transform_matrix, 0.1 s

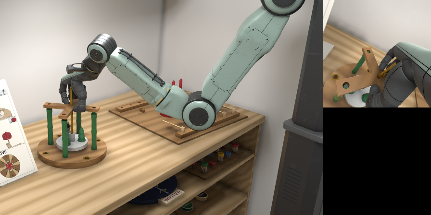R 580 326 159, 0 5 -100, 100 -8 -1, 25, tips 22 26 129, 22 86 131, 8 54 75, -13 51 68. Base. Camera -594 1101 726, 66 -66 -36, -69 -72 7
matrix: 0.080 0.997 -0.001 0.580 0.996 -0.079 0.048 0.326 0.048 -0.005 -0.999 0.159; gripper: 0.025; thumb: 0.022 0.026 0.129; index: 0.022 0.086 0.131; middle: 0.008 0.054 0.075; ring: -0.013 0.051 0.068
base: 0.000 0.000 0.000

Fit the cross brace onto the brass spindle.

matrix: 0.078 0.997 0.012 0.580 0.995 -0.079 0.064 0.326 0.064 0.007 -0.998 0.158; gripper: 0.010; thumb: 0.023 0.033 0.127; index: 0.023 0.080 0.129; middle: 0.008 0.054 0.076; ring: -0.013 0.052 0.068
